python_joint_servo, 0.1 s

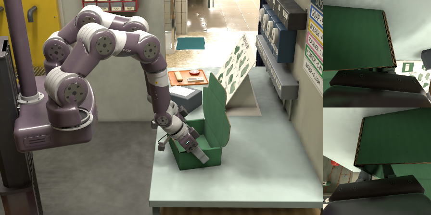R joints -19 43 52 77 40 -32 -20, 509 -115 43, 60 -16 -79, 8 99 -14, 31. L joints -16 51 41 81 30 -31 -25, 530 113 32, 60 10 -79, 11 97 20, 22. Torso joints 852. Base. Camera 47 -1373 909, 22 87 -44, 97 -26 -3
right.servo_j([-0.333, 0.755, 0.907, 1.350, 0.701, -0.563, -0.357])
right.gripper.move(0.031)
left.servo_j([-0.283, 0.898, 0.716, 1.406, 0.523, -0.549, -0.430])
left.gripper.move(0.022)
torso.move(0.852)
base.move(0.000, 0.000, 0.000)

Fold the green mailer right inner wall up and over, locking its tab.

right.servo_j([-0.357, 0.793, 0.857, 1.361, 0.827, -0.579, -0.465])
right.gripper.move(0.026)
left.servo_j([-0.287, 0.899, 0.716, 1.409, 0.538, -0.563, -0.442])
left.gripper.move(0.021)
